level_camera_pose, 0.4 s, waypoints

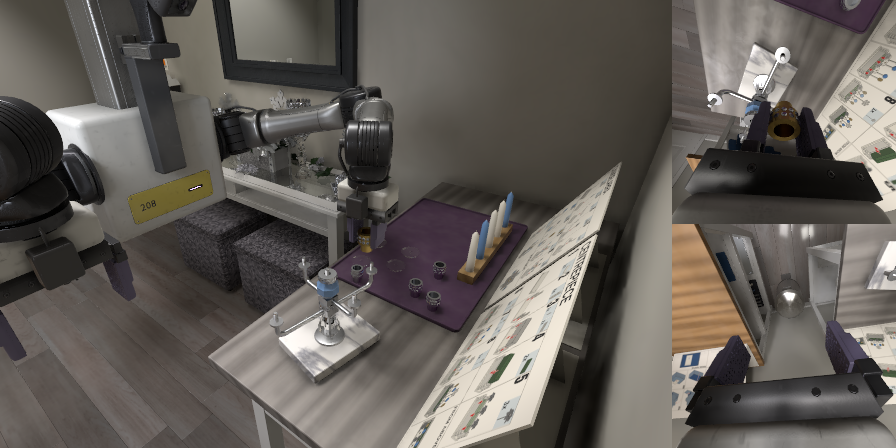R -282 261 297, 0 100 0, 62 0 79, 94. L 49 353 593, 0 100 0, 84 0 -54, 33. Base. Camera 593, -1 48 88, 100 2 0
R430565324500600500562500579094 L512588398500600500584500446033 B500500500

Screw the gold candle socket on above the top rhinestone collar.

L494589389500600500579500439000
